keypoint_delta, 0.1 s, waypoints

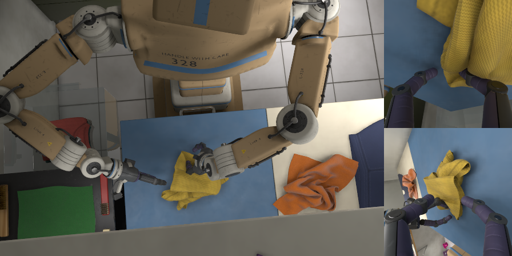R -113 1053 -41, 73 64 -23, -61 77 19, 43, tips 0 -30 146, 0 30 146. L 2 1133 39, -34 93 17, -45 0 -89, 33, tips 0 25 146, 0 -25 146. Base. Camera 1972, 0 99 12, 100 0 0

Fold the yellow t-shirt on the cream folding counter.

R500500500501497498496504501t500500500i500500500 L500506500498500496502499504t500500500i500500500 B500500500
